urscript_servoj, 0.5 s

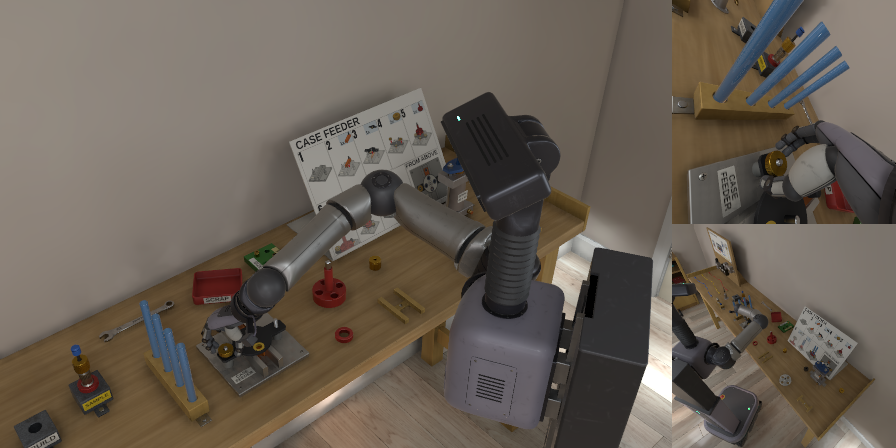R joints 104 24 68 95 -116 -61 79, 565 19 57, 1 1 -100, 100 6 1, 37, tips 12 14 104, 20 64 105, 5 64 105, -8 34 55. Torso joints 721. Base. Camera -16 827 1079, 31 -74 -60, -93 -36 -3
servoj([1.8204, 0.4161, 1.1947, 1.6574, -2.0276, -1.0627, 1.3802])
rq_move(137)
set_thumb([0.012, 0.014, 0.104])
set_index([0.020, 0.064, 0.105])
set_middle([0.005, 0.064, 0.105])
set_ring([-0.008, 0.034, 0.055])
set_torso([0.721])
set_base([0.000, 0.000, 0.0000])

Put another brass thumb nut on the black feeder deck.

servoj([1.9222, 0.4308, 1.2650, 1.6524, -1.8927, -1.1407, 1.2844])
rq_move(136)
set_thumb([0.012, 0.014, 0.105])
